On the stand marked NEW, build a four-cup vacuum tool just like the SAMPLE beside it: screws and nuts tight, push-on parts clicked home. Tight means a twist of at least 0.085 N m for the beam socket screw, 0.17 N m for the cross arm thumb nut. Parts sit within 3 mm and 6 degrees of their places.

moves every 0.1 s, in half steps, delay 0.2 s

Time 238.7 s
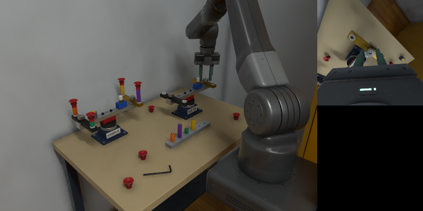C525 R555609547500600500600500497034e555496472

hold
hold
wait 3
R500498497500546500500
R500498497501592502500
R500498497501608502500
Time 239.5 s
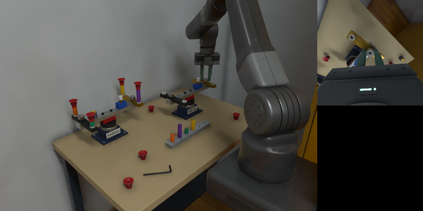C525 R555609547501600500600499497024e555496472

R500498497500610500500
R500498497501610502500
R499498496501610502500
R499498496500610500500
R499498496500610500500
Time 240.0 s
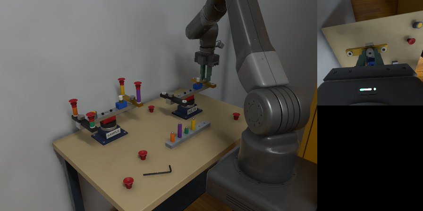C525 R555609547500600500555500417024e555496472

R500498497501610502500
R500498497500610500500
R499498496500608500500
R499498496500608500500
R499498496500610500500
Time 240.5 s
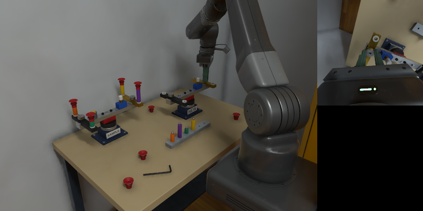C525 R555609547500600500457500410024e555496472

R499498496500610500500
R499498496500610500500
R499498496500610500500
R499498496500610500500
R499498496500610500500
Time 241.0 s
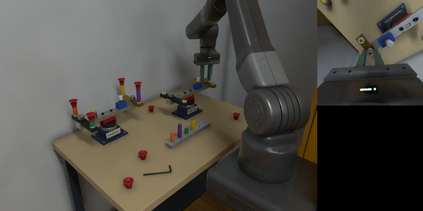C525 R555609547500600500401500490024e555496472

R499498496500610500500
R499498496500608500500
R499498496500608500500
R499498496500610500500
R498498497500610500500
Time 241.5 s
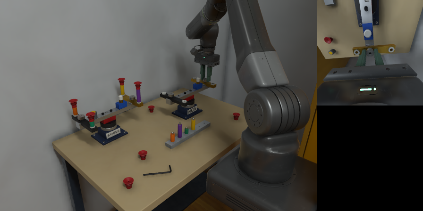C525 R555610547500600500440500580024e555496472

R498498497500610500500
R498498497500610500500
R498498497500610500500
R498498497502610499500
R498498497502602499510
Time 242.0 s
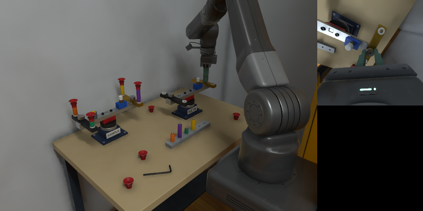C525 R555610547500600500538500593024e555496472

R498498497500564500500
hold
hold
R500498497502492499500
R502498499502454499500
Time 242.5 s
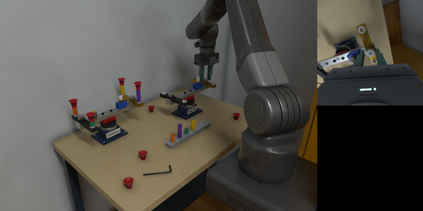C525 R555610547500600500588500547034e555496472

R500498497500414500500
R500498497500394500500
R500498497500390500500
R500498497500390500500
R500498497500390500500
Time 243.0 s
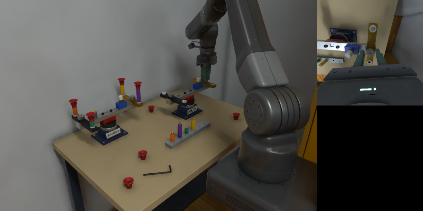C525 R555610547500600500552500585034e555496472

R500498497500390500500
R499498498500392500500
R499498498500392500500
R500498497500390500500
R500498497500390500500
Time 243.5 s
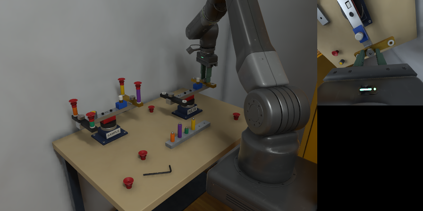C525 R555610547500600500454500589034e555496472

R500498497500390500500
R500498497500390500500
R500498497500390500500
R500498497502392499500
R499498498502392499500
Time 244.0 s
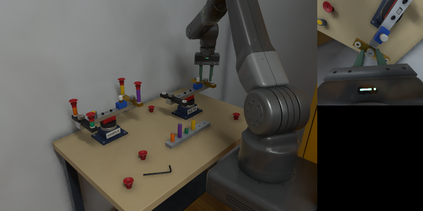C525 R555610547500600500400500506034e555496472

R498496497499390498500
R500498497499390498500
R500498497500390500500
R500498497500390500500
R500498497500390500500
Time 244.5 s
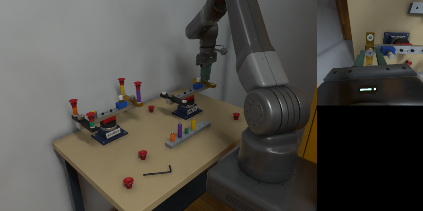C525 R555610547500600500444500417034e555496472

R500498497500392500500
R500498497500392500500
R500498497502390499500
R499498498502390499500
R499498498500390500500
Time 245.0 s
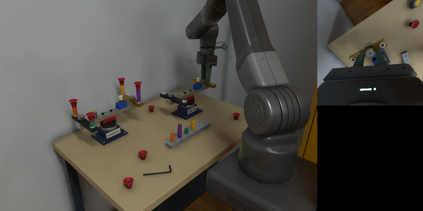C525 R555610547500600500541500409034e555496472

R500498497500390500500
R500498497500398500500
R500498497500436500500
hold
R500498497
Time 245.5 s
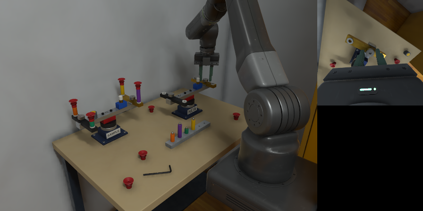C525 R555610547500600500599500487034e555496472

R500498497500500500466
hold
hold
hold
hold
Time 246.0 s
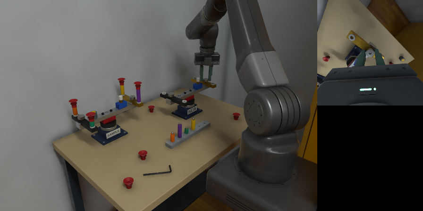C525 R555610547500600500600500497023e555496472

hold
R499498496500546500500
R499498496501592502500
R499498496501608502500
R499498496500610500500
R499498496500610500500
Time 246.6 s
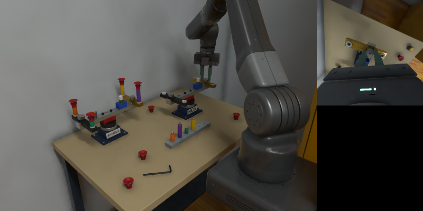C525 R555610547500600500589500455022e555496472

R499498496500610500500
R499498496501610502500
R499498496501610502500
R499498496500610500500
R499498496500610500500
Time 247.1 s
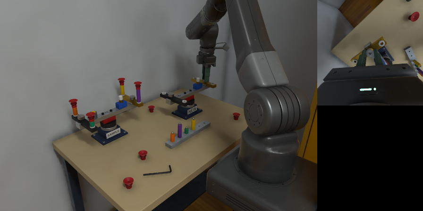C525 R555610547500600500507500400022e555496472

R499498496500610500500
R499498496500610500500
R499498496500610500500
R499498496500610500500
R499498496500610500500
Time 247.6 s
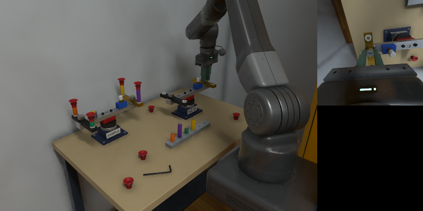C525 R555610547500600500418500442022e555496472

R499498496501610502500
R499498496501610502500
R499498496500610500500
R499498496500610500500
R499498496500610500500
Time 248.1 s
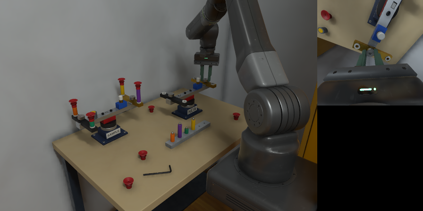C525 R555610547500600500408500540022e555496472

R499498496500608500500
R499498496500608500500
R498498497501610502500
R498498497501610502500
R498498497501610502500
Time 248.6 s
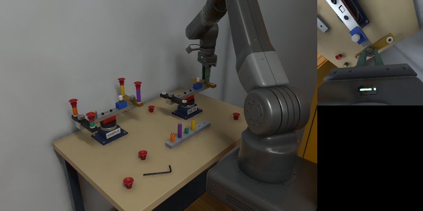C525 R555610547500600500487500599022e555496472

R498498497500610500500
R498498497500610500500
R499498496500602500512
R499498496502564499500
R499498496502524499500
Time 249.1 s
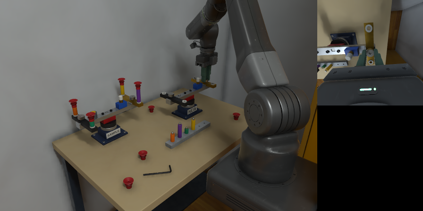C525 R555610547500600500578500563022e555496472

hold
hold
hold
R500498500500492500500
R500498500500454500500
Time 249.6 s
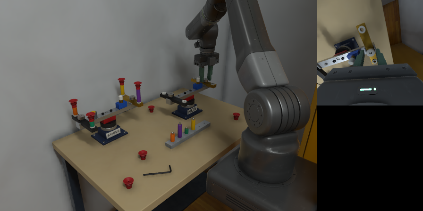C525 R555610546500600500588499547034e555496472

R500498497500414500500
R500498497500394500500
R500498497500390500500
R500498497500390500500
R500498497500390500500
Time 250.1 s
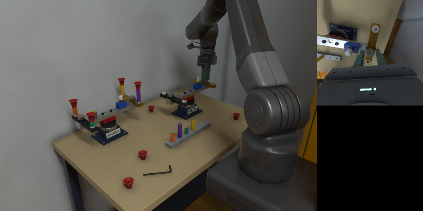C525 R555610547500600500543500590034e555496472

R500498497500390500500
R499498498500392500500
R499498498500392500500
R500498497500390500500
R500498497500390500500
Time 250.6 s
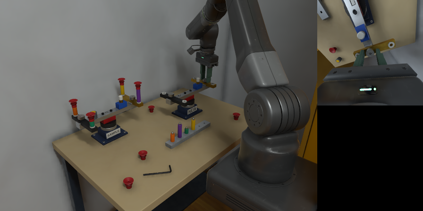C525 R555610547500600500445500583034e555496472

R499498496500390500500
R499498496500390500500
R500498497502390499500
R500498497502392499500
R499498498499392498500
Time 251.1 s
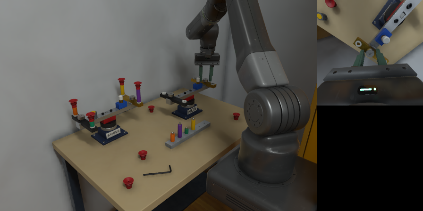C525 R555610547500600500400500495034e555496472

R499496498499390498500
R500498497500390500500
R500498497500390500500
R500498497500390500500
R500498497500390500500
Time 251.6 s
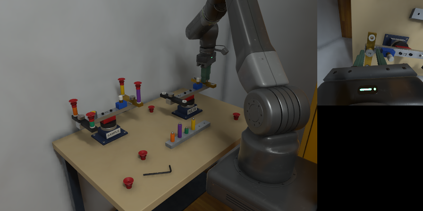C525 R555610547500600500452500412034e555496472

R500498497500392500500
R500498497502392499500
R500498497502390499500
R500498497500390500500
R499498498500390500500
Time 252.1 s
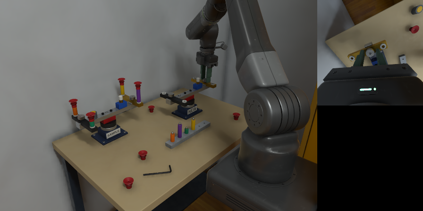C525 R555610547500600500550500414034e555496472

R499498498500390500500
R499498496500398500500
R500498497500436500500
hold
hold
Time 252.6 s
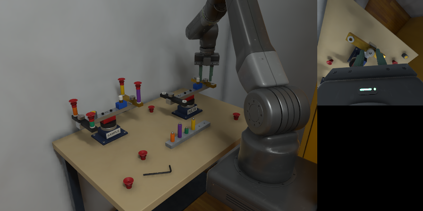C525 R555610547500600500600500493034e555496472

R500498497500500500466
hold
hold
hold
hold
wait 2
